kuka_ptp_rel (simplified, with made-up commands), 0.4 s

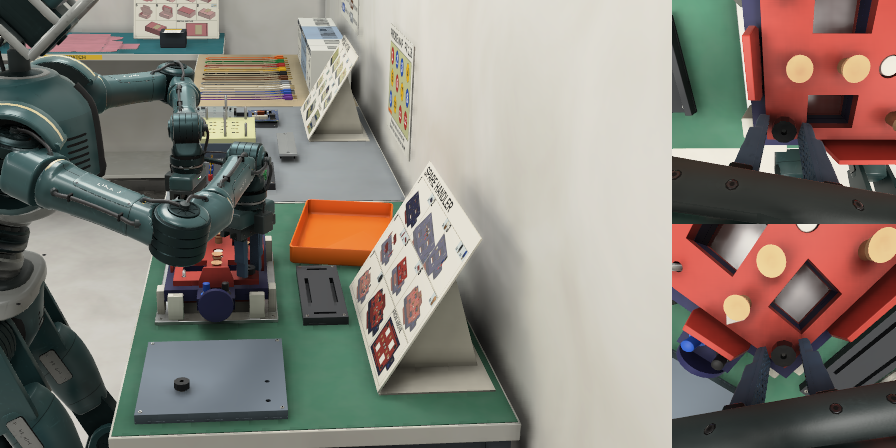R joints 73 27 -78 103 76 -98 109, 429 -73 74, 0 -1 -100, 59 81 0, 32. L joints 87 50 -97 135 82 -85 -107, 308 156 74, 1 0 -100, -23 -97 0, 32. Torso joints 427. Base. Camera 427 -1732 763, 9 94 -34, 100 -9 2

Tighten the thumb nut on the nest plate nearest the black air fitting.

R: PTP_REL {A1 1.94, A2 0.28, A3 -2.42, A4 -0.03, A5 1.36, A6 1.76, A7 -44.44}
L: PTP_REL {A1 -1.26, A2 0.20, A3 1.22, A4 0.13, A5 -0.62, A6 -0.63, A7 44.88}
